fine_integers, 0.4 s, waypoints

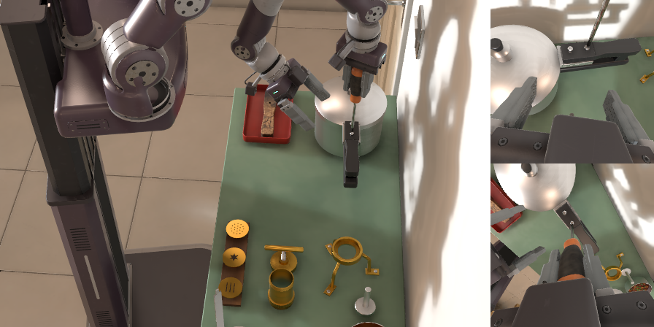R 510 -74 301, 0 0 -100, 82 -58 0, 30. L 435 -12 176, 65 -35 -68, -47 -88 -1, 93. Base. Camera 185 -1315 1534, 4 65 -76, 100 -9 -2
51000,-7378,30114,-27883,-14445,63,3007,43454,-1243,17559,26292,-6654,11605,9277,0,0,0

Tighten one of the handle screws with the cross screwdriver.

51189,-7495,30102,-18228,-25604,27,2080,43462,-1232,17556,26294,-6655,11606,9277,11,-2,3
